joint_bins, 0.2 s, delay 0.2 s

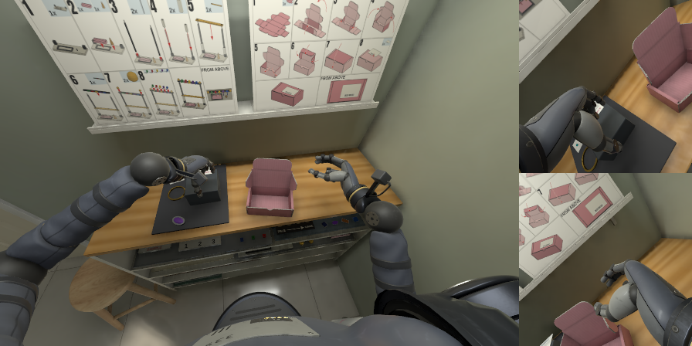R joints -16 12 17 138 36 -47 67, 475 -248 1023, 65 72 -24, 74 -67 0, 42, tips 15 19 124, 24 75 125, 6 76 126, -10 40 66, -21 39 59. L joints 48 43 -53 121 42 -74 38, 515 109 964, 8 -7 -99, -90 43 -10, 56, tips 16 3 124, 15 -92 125, 6 -44 74, -10 -40 66, -22 -39 60. Torso joints 712. Base. Head -9 49. Camera 127 -13 1421, 65 -10 -75, -15 -99 0

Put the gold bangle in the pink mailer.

128 128 128 128 128 128 128 110 128 128 128 128 128 128 128 128 128 128 128 128 128 128 128 130 132 132 95 159 138 92 82 128 122 119 128 133 124 128 128 128 128 128 128 128 128 128 128 128 128 128 128 128
